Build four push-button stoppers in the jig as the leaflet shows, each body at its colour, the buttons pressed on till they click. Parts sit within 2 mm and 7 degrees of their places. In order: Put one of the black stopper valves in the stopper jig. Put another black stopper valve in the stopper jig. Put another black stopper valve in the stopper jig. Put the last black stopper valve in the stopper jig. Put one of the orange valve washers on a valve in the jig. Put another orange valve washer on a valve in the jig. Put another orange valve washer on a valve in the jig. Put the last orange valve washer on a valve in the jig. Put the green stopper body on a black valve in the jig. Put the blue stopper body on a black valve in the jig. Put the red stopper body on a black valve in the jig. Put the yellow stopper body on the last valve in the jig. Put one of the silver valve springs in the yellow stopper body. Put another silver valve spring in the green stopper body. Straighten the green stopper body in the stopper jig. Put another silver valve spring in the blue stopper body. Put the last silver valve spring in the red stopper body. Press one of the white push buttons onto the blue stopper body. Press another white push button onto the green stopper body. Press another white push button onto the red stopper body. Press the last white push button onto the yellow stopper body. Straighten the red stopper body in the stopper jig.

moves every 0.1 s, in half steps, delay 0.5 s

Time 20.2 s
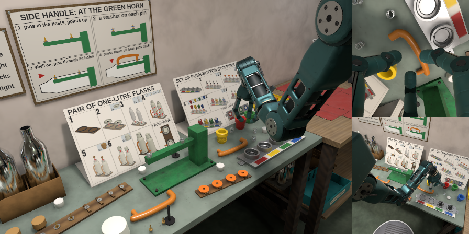C526 R562624494501600500460500409030t500477652i521512652m480512653e571593420

R396476487499474503500
R395480488499476503500
R394490486500476500500
R396508487500474500500
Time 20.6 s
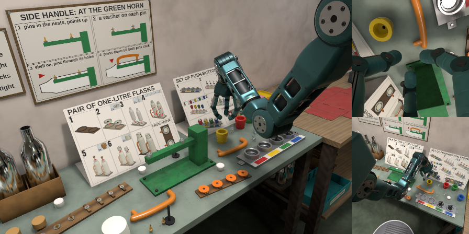C526 R539618491501600500478500402030t500477652i521512652m480512653e562590422

R406536488501476502500
R419560491501480502500
R443580493501486502500
R466590496501492502500
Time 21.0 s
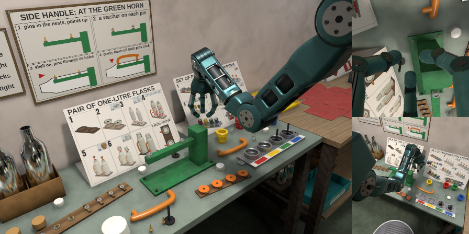C526 R519614488500600500495500400030t500477652i521512652m480512653e553586424

R487578498
R497556499
R503530501
hold
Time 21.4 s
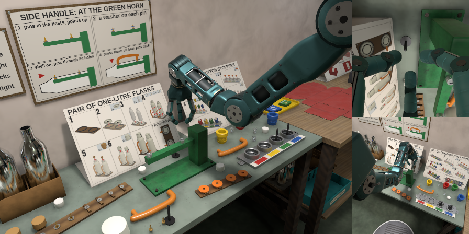C526 R496623485501600500514500401030t500477652i521512652m480512653e543581423

hold
R500500500
R500504500t500502501i498499500m503499500
R496524497t500504501i496498500m504497500
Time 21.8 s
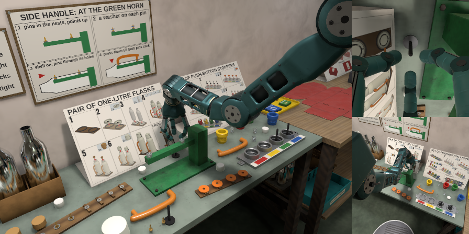C526 R493637485501600500517500401030t500477652i521512652m480512653e543581422

R494542497t500504500
R494542497t500506500i496498500m505497500
R497532499t500506500i496497500m505497500
R500518500t500505500i496498500m505497500
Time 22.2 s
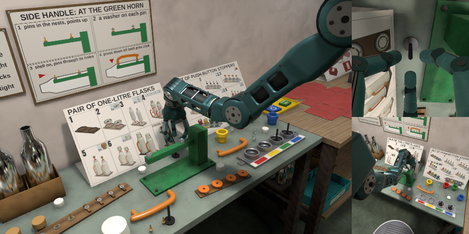C526 R493638485500600500516500401030t500477652i521512652m480512653e543582422

Rt500506500i496497500m505497500
R502500499t500505500i495497500m505497500
Rt500505500m505497500
Rt500506500i495497500m505497500
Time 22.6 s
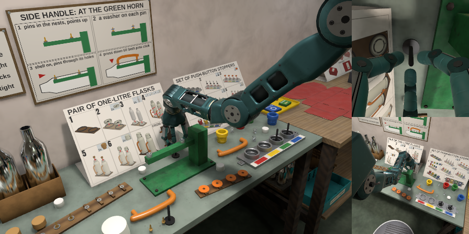C526 R492646484501600500517500401019t500483653i516509652m485509653e542581422

R500498500t500502499i497498498m503498498
R503482501t500505496i492496495m507496494
R505462502t500508494i488493492m512493491
R511436503498502501500t500509495
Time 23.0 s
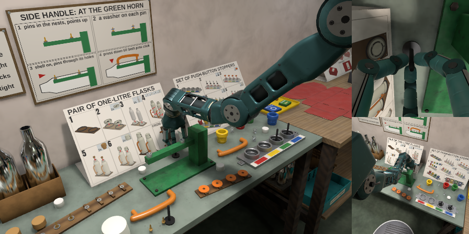C526 R492648484500600500516500401007t500490653i512507653m491505653e542581422

R520414507498504501500t500508496m511494494
R537410513500506500500
R557418516500510500500
R575440520499512498500
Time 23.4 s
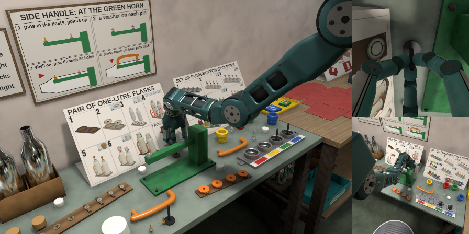C526 R492645484500600500516500401004t500491652i510506653m492505652e543582422

R589466523499514498500
R600492522499516498500
R604512517499516498500
R604520513500516500500
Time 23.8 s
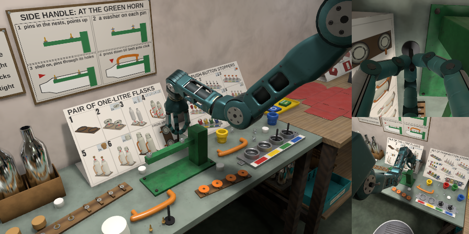C526 R497629486499600500514501401003t500492652i510506652m492504652e545583422

R604522510500518500500
R604522506499518498500
R604522501499516498500
R604522497500516500500
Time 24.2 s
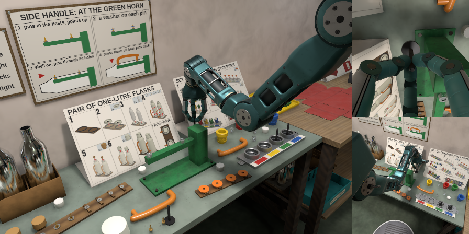C526 R516621491500600500503500400003t500492652i510506652m492504652e554586423

R604522494500518500500
R604522489501518497500
R602522486501516497500
R599524481499516498500
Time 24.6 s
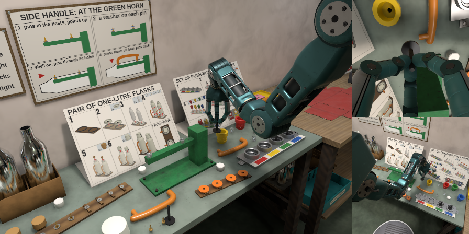C526 R542626493499600500489500401003t500492652i510506652m492504652e568593419

R594524479500516500500
R573522482500512500500
R548518487499508498500
R524510493
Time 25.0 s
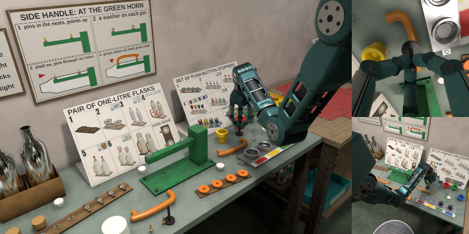C526 R565631491500600500476500403003t500492652i510506652m492504652e577597413

hold
hold
hold
R502516499
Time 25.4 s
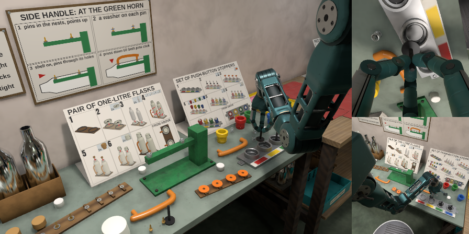C526 R583636487499600500466499406003t500492652i510506652m492504652e582599408

R503532501
R502530499
R500522500
R500518500
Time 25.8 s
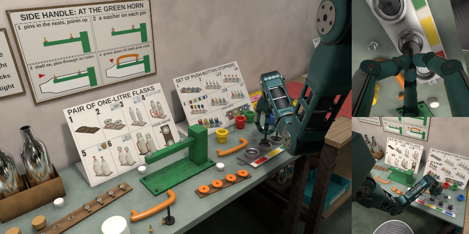C526 R585637487500600500465500406003t500492652i510506652m492504652e583599407

R500514500
R500508500
hold
hold
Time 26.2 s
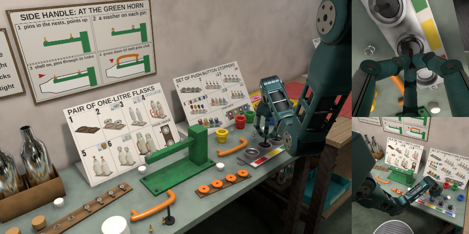C526 R585642486500600499465499406003t500492652i510506652m492504652e583599406

Rt500505498i491495495m508496496
R500500500500498500500t500502499i497498498m503499498
Rt500499500i501500500m499500500
R500498500500502500500i501501500m499501500
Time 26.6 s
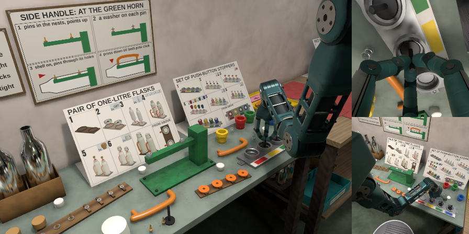C526 R585645487500600500465500406003t500492652i510506652m492504652e583600406

R499482498t500498500i501501500m499501500
R495464496t500498500i502501500m498501500
R486454487500496500500t500494500i505503500m495503500
R473452476500494500500t500488500i509505500m490506500
R449468455500490500500i507504500
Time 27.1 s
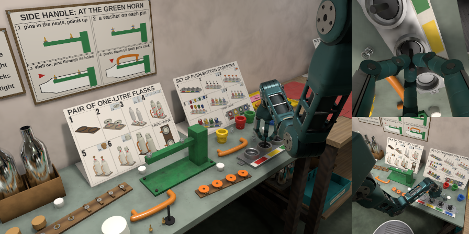C526 R585645487500600500466500406006t500490652i511507653m491505653e583600406

R430486436500486500500i504502500
R420496428498484501500
R418500424498484501500
R418504424498484501500
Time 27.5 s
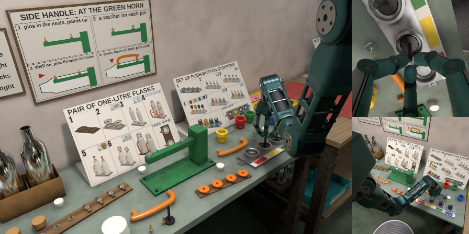C526 R584638485500600500466500406011t500488652i514508653m489506652e582600406

R419504426498484501500
R417502425498484501500
R417502425498484501500
R417502425498484501500
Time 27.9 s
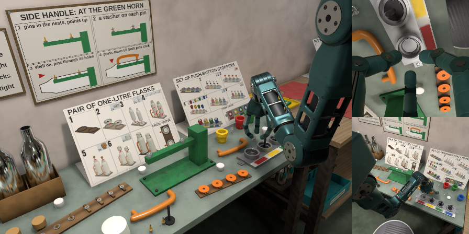C526 R570633473500600501475501403029t500477652i520512653m480511652e581601397

R417502425498486501500
R417502425498486501500
R417502425498484501500
R417502425498484501500
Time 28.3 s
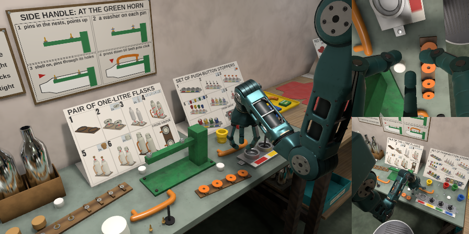C526 R550634454501600500489500401030t500477652i520512653m480511653e582603386

R417502425498484501500
R417502425498484501500
R417502425498484501500
R414502425498484501500
